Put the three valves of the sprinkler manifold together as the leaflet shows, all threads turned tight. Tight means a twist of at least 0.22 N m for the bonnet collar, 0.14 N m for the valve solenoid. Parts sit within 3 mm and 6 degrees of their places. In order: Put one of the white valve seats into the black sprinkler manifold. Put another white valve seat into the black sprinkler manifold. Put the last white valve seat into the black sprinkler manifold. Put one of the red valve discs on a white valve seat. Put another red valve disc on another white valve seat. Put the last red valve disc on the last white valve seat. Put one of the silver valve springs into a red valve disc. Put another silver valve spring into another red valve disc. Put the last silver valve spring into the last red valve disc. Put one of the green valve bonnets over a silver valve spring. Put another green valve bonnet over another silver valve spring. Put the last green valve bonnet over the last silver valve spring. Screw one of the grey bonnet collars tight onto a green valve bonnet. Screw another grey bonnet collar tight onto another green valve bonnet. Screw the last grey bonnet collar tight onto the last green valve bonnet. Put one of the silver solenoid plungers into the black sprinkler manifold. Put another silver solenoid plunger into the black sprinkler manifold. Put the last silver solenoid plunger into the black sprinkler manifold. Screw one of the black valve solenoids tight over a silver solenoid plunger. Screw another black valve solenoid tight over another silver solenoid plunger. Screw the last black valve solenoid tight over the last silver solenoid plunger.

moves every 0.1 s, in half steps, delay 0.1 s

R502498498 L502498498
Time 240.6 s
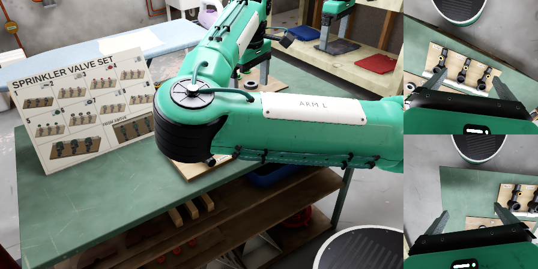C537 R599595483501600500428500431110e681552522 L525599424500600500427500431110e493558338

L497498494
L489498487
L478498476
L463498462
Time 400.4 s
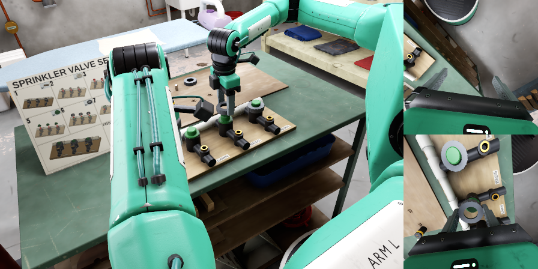C537 R510630452500600501540500408056e573573521 L475599352500600500462500408110e497561263

hold
hold
hold
hold
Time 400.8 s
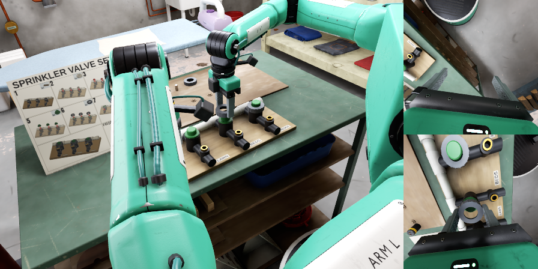C537 R510631451500600500545500411056e572573520 L475599352500600500462500408110e497561262

R504498500
hold
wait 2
R502502502
R502506502
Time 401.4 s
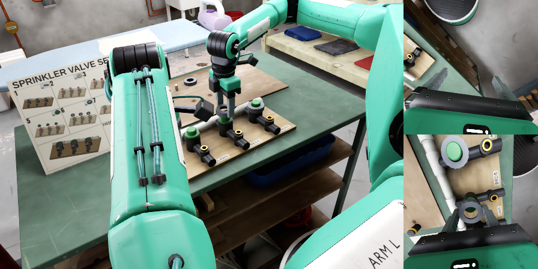C537 R510632451500600500545500410056e572573520 L475599352500600500462500408110e497561262

R502508500
R502508500
R502508500
R502508500
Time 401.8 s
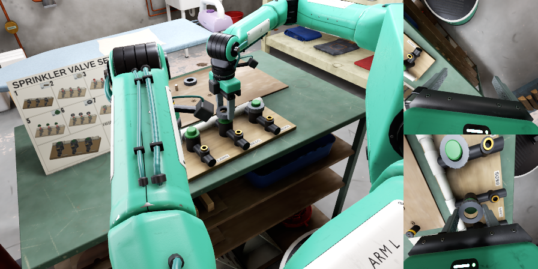C537 R510633451500600500545500410056e572574520 L475599352500600500462500408110e497561262

R502510500
R502510500
R502508500
R502508500
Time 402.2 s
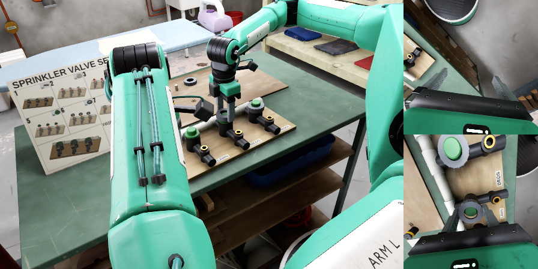C537 R510636451500600500544500410056e572576520 L475599352500600500462500408110e497561263

R502508500
R502508500
R502508500
R502508500
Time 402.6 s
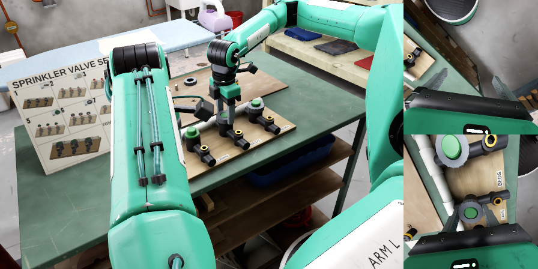C537 R510638451500600500545499410056e572577520 L475599352500600500462500408110e497561263

R502498500
hold
hold
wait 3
R502498500502522500500
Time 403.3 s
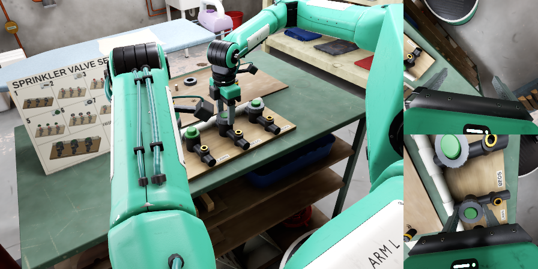C537 R510638451500600500545499410056e572577520 L475599352500600500462500408110e497561263

R502500500500548500500
R502500500500572502500
R502500500500592502500
R502500500500602500500
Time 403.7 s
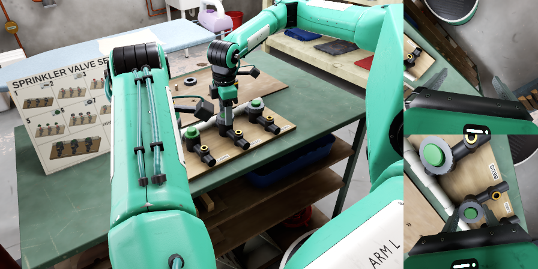C537 R510638451500600500513500401056e572578520 L475599352500600500462500408110e497561263

R502500500500602500500e496502498
R500500500498602500500
R500500500498602500500
R502500500500602502500
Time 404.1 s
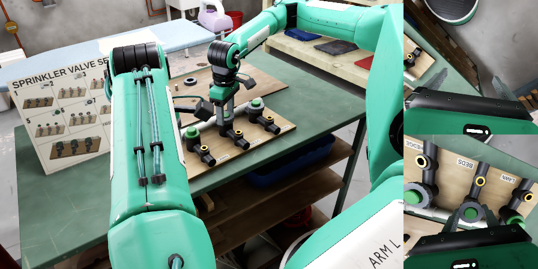C537 R510638451500600500432500426056e572579520 L475599352500600500462500408110e497561262

R502500500500604502500e502502502
R502500500498604502500
R502500500498602502500
R502500500498602502500
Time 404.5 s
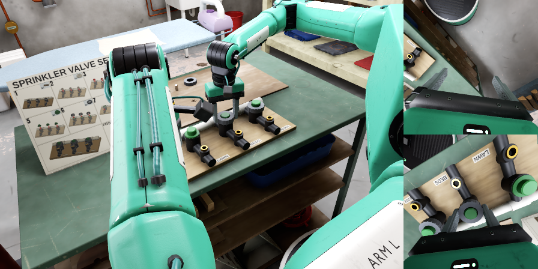C537 R510638451500600501401501486056e572579520 L475599351500600500462500408110e497561262

R502500500500604502500
R502500500500604502500e500504500
R502500500500602502500
R502500500500602502500
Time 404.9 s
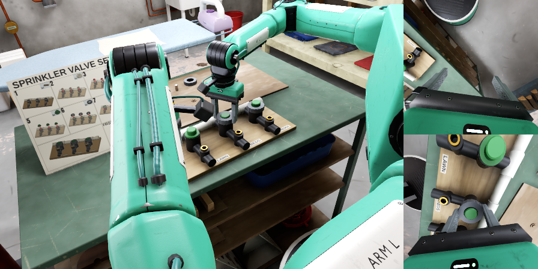C537 R510638451500600500420500561056e572581520 L475599352500600500462500408110e497561263

R502500502500602502500
R502500502500602502500e500504500
R502500500500604500500
R502500500498604500500
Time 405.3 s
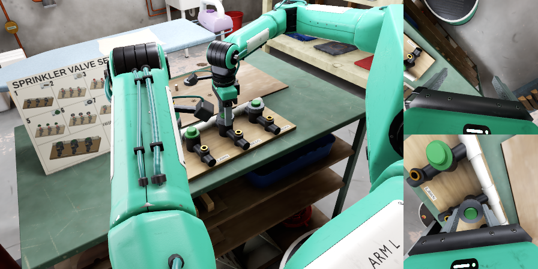C537 R510639451500600500486500599056e572582520 L475599352500600500462500408110e497561262

R502500500498602502500
R504500500498602500500
R504500500498604500500e500502500
R504500500498602502500
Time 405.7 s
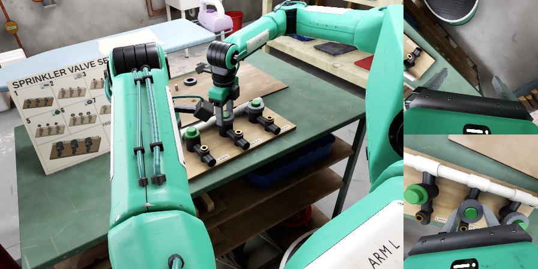C537 R510639451500600501560499580056e572584520 L475599352500600500462500408110e497561263

R504500500498602502500
R502500500498604502500
R502500500498600502500
R502500500500580502500
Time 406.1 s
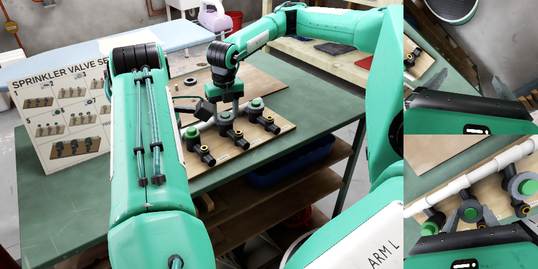C537 R510639451501600500599499514056e572585520 L475599352500600500462500408110e497561263

R502500500500558502510
R502500500500532502500
hold
hold
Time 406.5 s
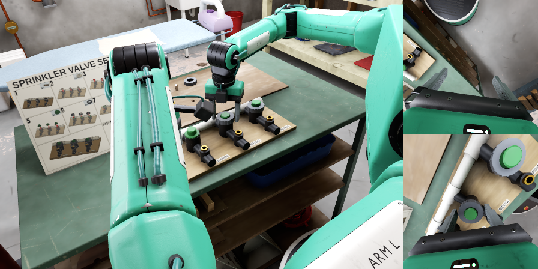C537 R510639451500600500595500469066e572586520 L475599352500600500462500408110e497561263

R502498498500496500500
R502498500500478500500
R502498500500454500500e498490500
R502498500500428500500
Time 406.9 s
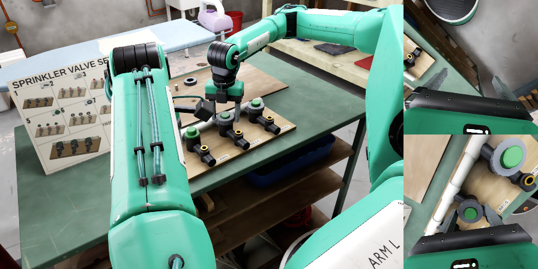C537 R510639451500600500597500475066e572586520 L475599352500600500462500408110e497561263

R500498500500408500500
R500498500500398500500
R502498500500396502500
R502498500502398502500
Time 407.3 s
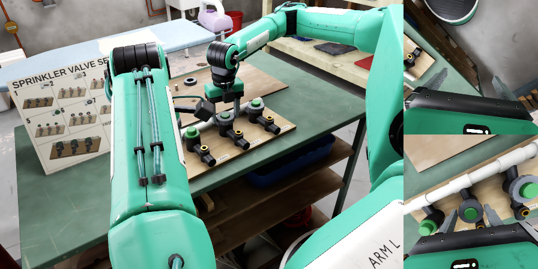C537 R510639451501600500592499539066e572585520 L475599352500600500462500408110e497561263

R502498500502398500500e494488497
R502498498500396500500
R502498498500396500500
R502498500502398500500
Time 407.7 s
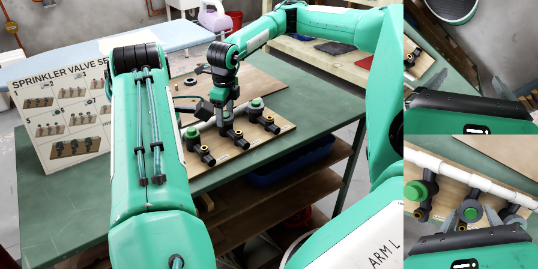C537 R510639451500600500537500593066e572583520 L475599352500600500462500408110e497561262

R502498500502398500500
R502498500500398500500
R502498500500396500500e498488500
R502500500500396500500
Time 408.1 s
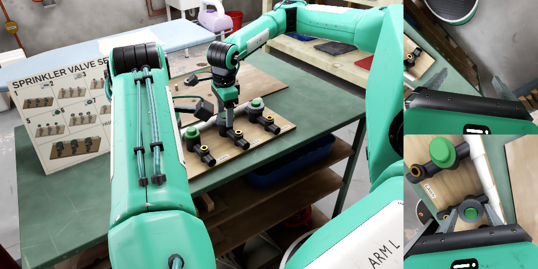C537 R510639451500600500461500592066e572582520 L475599352500600500462500408110e497561263

R502498500500398500500
R502498500500398500500
R502498500500396500500
R502498500502396500500
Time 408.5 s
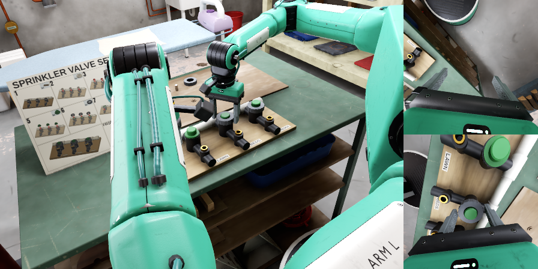C537 R510639451500600500407500538066e572580520 L475599352500600500462500408110e497561263

R502498500502398500500e498490500
R502500500500398500500
R502500500500398500500
R504500500500398500500
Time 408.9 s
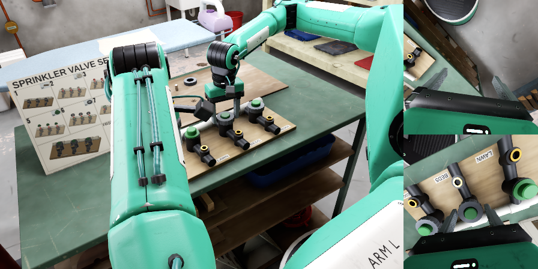C537 R510639451500600500412500452066e572579520 L475599352500600500462500408110e497561263

R502498500500400500500
R502498500502418500500
R502498500502442500500
R502498500500470500500
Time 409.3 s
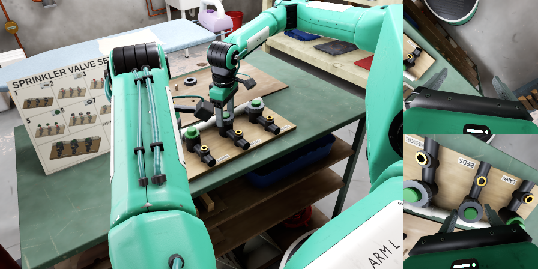C537 R510639451500600500457500410066e572579520 L475599352500600500462500408110e497561263

hold
Re496494498
R502498500500500500482
hold
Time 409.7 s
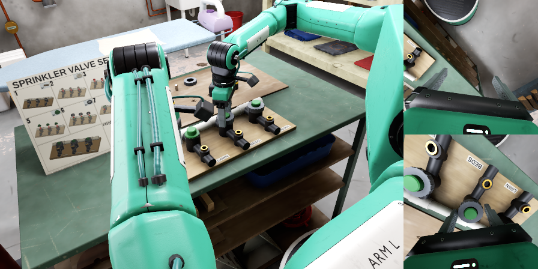C537 R510639451500600500469500405066e572578520 L475599352500600500462500408110e497561263

hold
hold
hold
hold
R502498500500522500500
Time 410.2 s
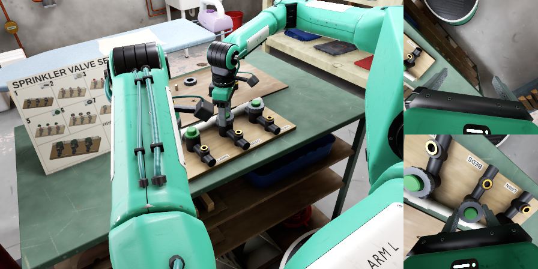C537 R510639451500600500469500405056e572578520 L475599352500600500462500408110e497562263

R502498500500548500500
R502498500500572502500
R502498500498592502500
R502498500498602500500
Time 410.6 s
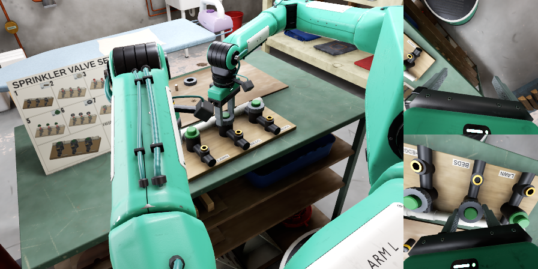C537 R510639451500600501433500426056e572579520 L475599352500600500462500408110e497562263

R502498500498604500500e500504500
R502498500498602502500
R502498500498602502500
R502498500500602502500e502502502
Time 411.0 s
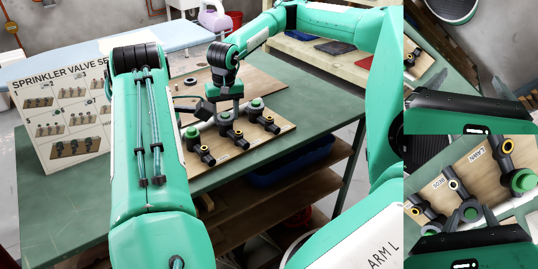C537 R510639451501600500400501505056e572580520 L475599352500600500462500408110e497562263

R502498500500604502500
R502498500500604502500
R502498500500602502500
R502498500500602502500
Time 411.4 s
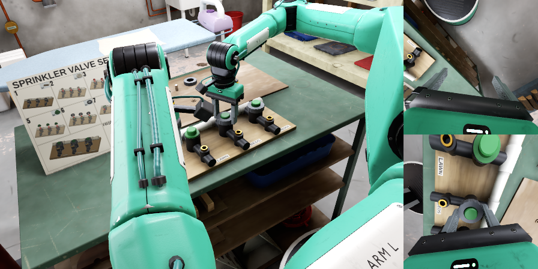C537 R510639451500600500433500574056e572581520 L475599352500600500462500408110e497562263

R502498500500604502500e500504500
R502498500500604502500
R502498500500604500500
R502498500498604500500e500502500
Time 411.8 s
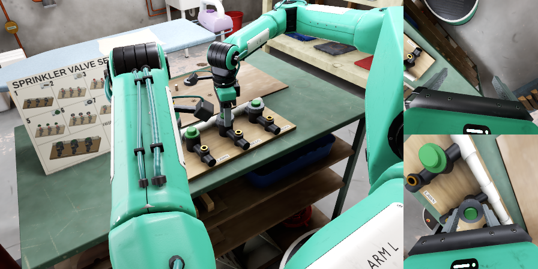C537 R510639451500600500495500600056e572582520 L475599352500600500462500408110e497562263

R502498500498602502500
R502498500498602500500
R502498500498604500500
R502498500498604502500
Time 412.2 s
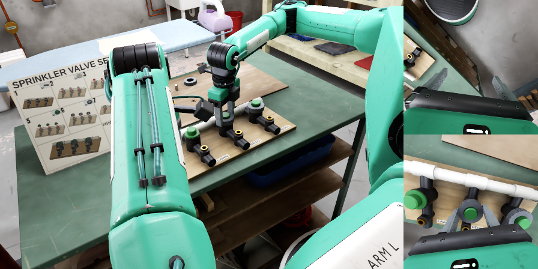C537 R510639451500600500574499567056e572583520 L475599352500600500462500408110e497562263

R502498500498602502500e502506500
R502498500498602502500
R502498500498600502500
R502498500500582502500
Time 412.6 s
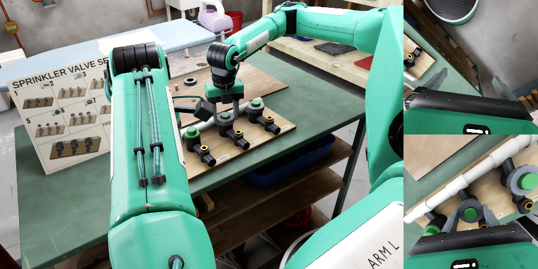C537 R510639451501600500600499505056e572584520 L475599352500600500462500408110e497561263

R502498500500558502510
R502498500500532502509e498494500
hold
hold
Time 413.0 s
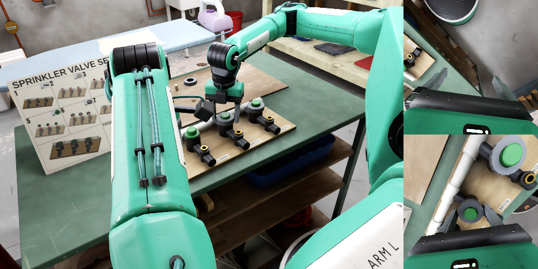C537 R510639451500600500595500468065e572584520 L475599352500600500462500408110e497562263

R502498500500496500500
R502498500500478500500
R502498500500454500500
R502500500500428500500
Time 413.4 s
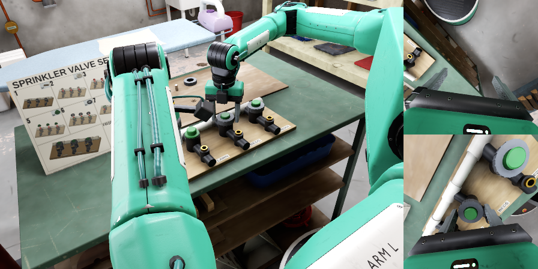C537 R510639451500600500598500480065e572584520 L475599352500600500462500408110e497562263

R502500500500408500500
R502498500502398500500
R502498500502396502500
R502498500500396500500
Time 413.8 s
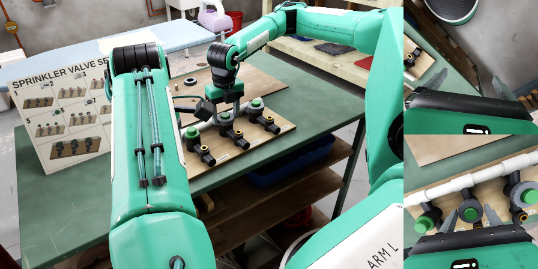C537 R510639451500600500588500548065e572584520 L475599352500600500462500408110e497562263

R502498500500398500500e496490498
R502498500500398500500
R502498500502396500500
R502498500502398500500
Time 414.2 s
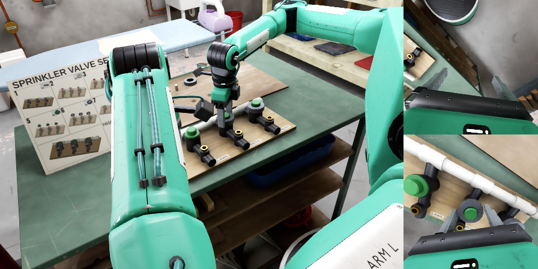C537 R510639451500600500519500598065e572582520 L475599352500600500462500408110e497562263

R502498500500398500500
R502498500500396500500e502492502
R502498500500396502500
R502498500500398502500
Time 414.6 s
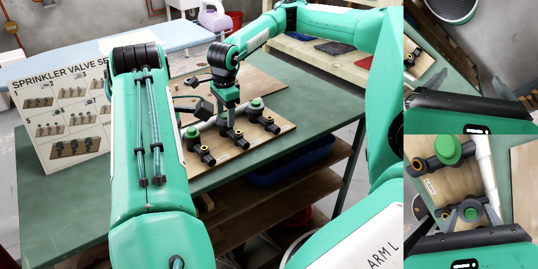C537 R510639451500600500452500588065e572581520 L475599352500600500462500408110e497562263

R502500500502398500500
R502498500502398500500
R502498500500398500500
R502498500500396500500e496492498
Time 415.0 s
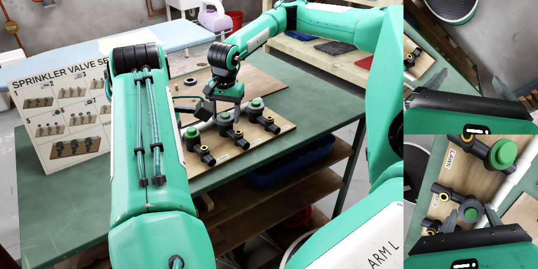C537 R510639451500600500404500528065e572580520 L475599352500600500462500408110e497561263

R502498500502396500500
R502498500502396500500
R502498500500398500500
R502500500500398500500
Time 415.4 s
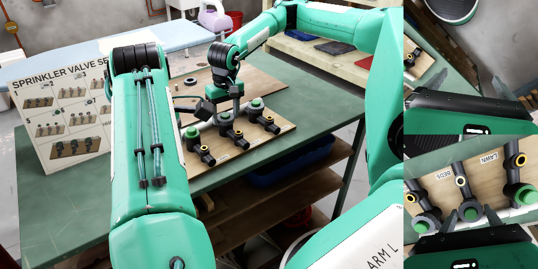C537 R510639451500600500417500444065e572579520 L475599352500600500462500408110e497562263

R502498500502400500500e496492498
R502498500502418500500
R502498500500442500500
R502500500500470500500
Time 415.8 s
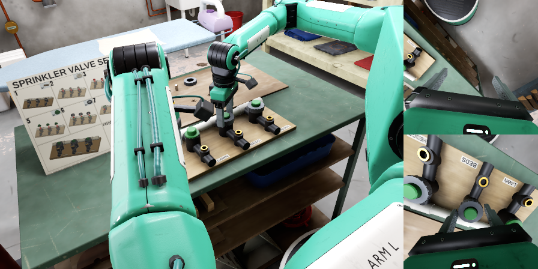C537 R510639451500600500461500408065e572578520 L475599352500600500462500408110e497562263

hold
hold
R502498500500500500482
hold
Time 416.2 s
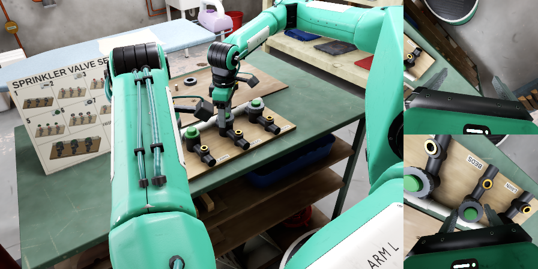C537 R510639451500600500469500405064e572578520 L475599352500600500462500408110e497562263

hold
hold
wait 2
R502498500500522500500
R502498500500548500500
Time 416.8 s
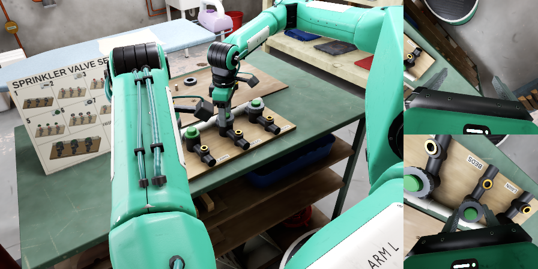C537 R510639451500600500463500407056e572578520 L475599352500600500462500408110e497562263

R502500500500572500500
R502500500498592500500
R502500500498602500500e500502500
R502500500498604500500
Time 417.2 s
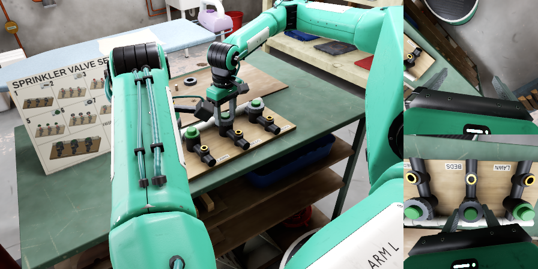C537 R510639451500600500420500441056e572579520 L475599352500600500462500408110e497562263

R502500500498602502500
R502500500498602502500
R502500500498602502500e498504498
R502500500500604502500
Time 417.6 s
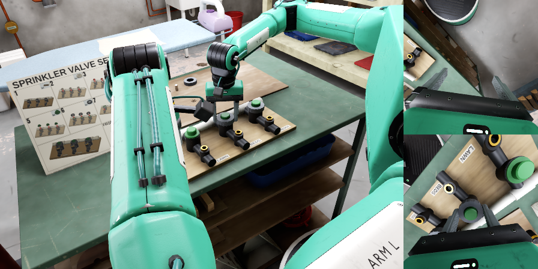C537 R510640451500600500403500524056e572580520 L475599352500600500462500408110e497562263

R502500500500604500500
R502500500500602502500
R502500500500602502500
R502500500498604500500e500502500
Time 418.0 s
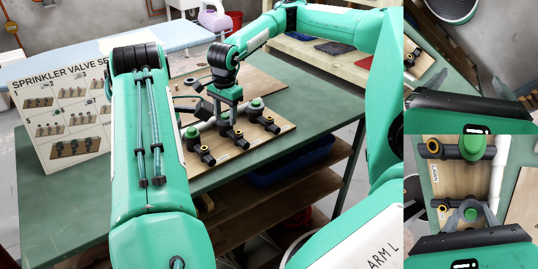C537 R510640451500600500440500580056e572581520 L475599352500600500462500408110e497562263

R502500500498604500500
R502500500500602502500
R502500500498602502500
R502500500498604500500
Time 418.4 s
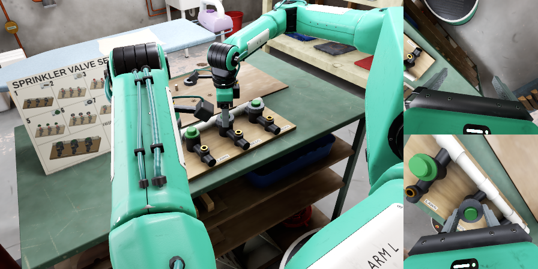C537 R510640451500600500524500597056e572582520 L475599352500600500462500408110e497562263

R502500500498604500500
R502500500498604500500e500502500
R502500500498602502500
R502500500498602502500
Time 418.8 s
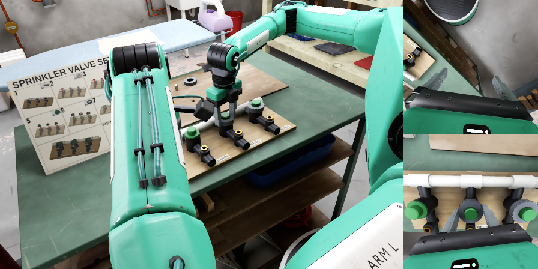C537 R510640451500600501581499559056e572583520 L475599352500600500462500408110e497562263

R502500500498604502500
R502500500498600502500
R502498500498580502500
R502498500500558502510
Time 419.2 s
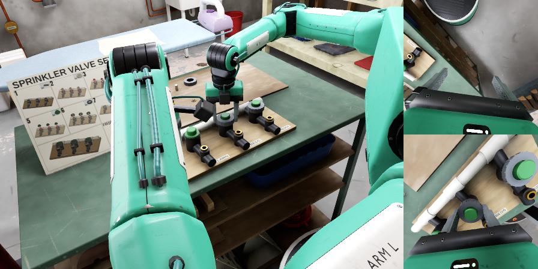C537 R510640451501600500599499488056e572585520 L475599352500600500462500408110e497562263

R502498500500532502500
R502498500500506502500
R502498500500480500500e498492500
R502498500500454500500
